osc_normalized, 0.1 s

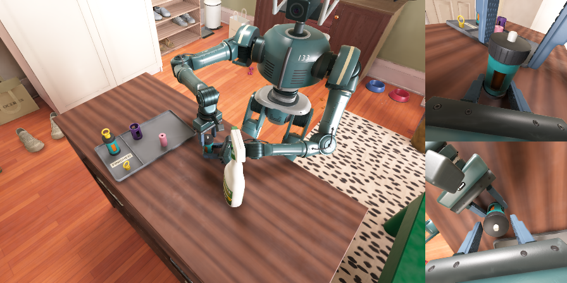R 498 -169 95, 0 -1 -100, 95 -31 1, 57. L 498 -169 15, 16 -92 -37, -98 -17 -1, 46. Base. Camera 1061 152 800, -59 -31 -75, -47 88 0

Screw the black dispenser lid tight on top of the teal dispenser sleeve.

[0.001, 0.002, 0.002, 0.004, -0.006, 0.320, -0.03, 0.000, 0.000, 0.000, 0.000, 0.000, 0.000, 0.32, 0.000, 0.000, 0.000]
